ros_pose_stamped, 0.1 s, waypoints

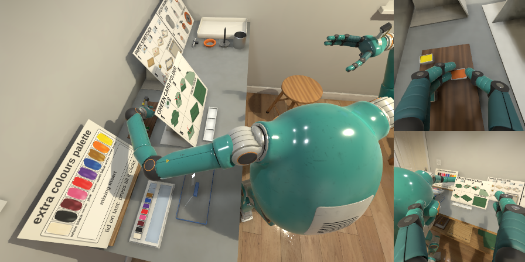R 292 -198 388, 3 99 -11, 99 -1 12, 126, tips 0 -75 146, 12 74 147, -12 74 147. L 511 582 26, 66 -25 -71, -48 -87 -14, 20, tips 0 19 145, 12 -15 145, -12 -22 147. Base. Camera -211 409 847, 54 -5 -84, -19 -98 -7
right_pose: {position: {x: 0.2925, y: -0.1985, z: 0.3884}, orientation: {x: -0.501, y: -0.551, z: -0.506, w: 0.435}}
right_gripper: {position: 0.1261}
right_thumb: {thumb_x: 0.0000, thumb_y: -0.0749, thumb_z: 0.1456}
right_index: {index_x: 0.0115, index_y: 0.0736, index_z: 0.1467}
right_middle: {middle_x: -0.0115, middle_y: 0.0736, middle_z: 0.1467}
left_pose: {position: {x: 0.5111, y: 0.5822, z: 0.0261}, orientation: {x: 0.888, y: -0.257, z: 0.381, w: 0.030}}
left_gripper: {position: 0.0203}
left_thumb: {thumb_x: 0.0000, thumb_y: 0.0192, thumb_z: 0.1451}
left_index: {index_x: 0.0115, index_y: -0.0145, index_z: 0.1447}
left_middle: {middle_x: -0.0115, middle_y: -0.0218, middle_z: 0.1469}
base: {forward: 0.0000, left: 0.0000, turn_left: 0.000}

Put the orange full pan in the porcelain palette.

right_pose: {position: {x: 0.2925, y: -0.1982, z: 0.3882}, orientation: {x: -0.501, y: -0.551, z: -0.506, w: 0.436}}
left_pose: {position: {x: 0.5112, y: 0.5822, z: 0.0262}, orientation: {x: 0.889, y: -0.257, z: 0.378, w: 0.028}}
left_gripper: {position: 0.0056}
left_thumb: {thumb_x: 0.0000, thumb_y: 0.0128, thumb_z: 0.1432}
left_index: {index_x: 0.0115, index_y: -0.0139, index_z: 0.1445}
left_middle: {middle_x: -0.0115, middle_y: -0.0117, middle_z: 0.1447}
base: {forward: 0.0005, left: -0.0006, turn_left: 0.001}
